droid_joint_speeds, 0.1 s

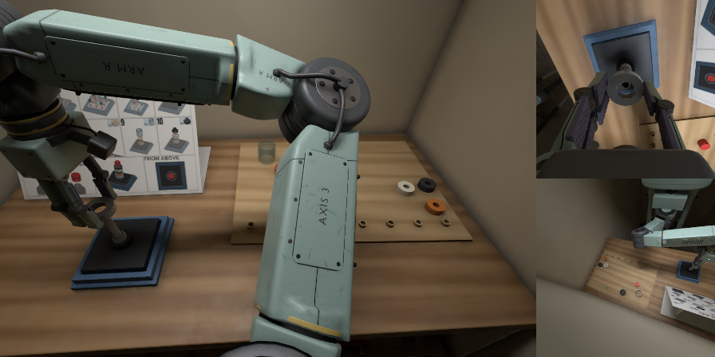R joints 21 112 -66 111 -60 102 -161, 526 261 146, 0 0 -100, 98 -19 0, 46. Torso joints 590. Base. Head -3 43. Camera 238 -4 464, 72 -4 -69, -5 -100 0

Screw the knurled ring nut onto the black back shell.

[0.02, -0.06, -0.05, 0.09, -0.06, -0.05, 0.02, 0.70, -0.001, 0.000, 0.000, 0.00, 0.00, 0.00]
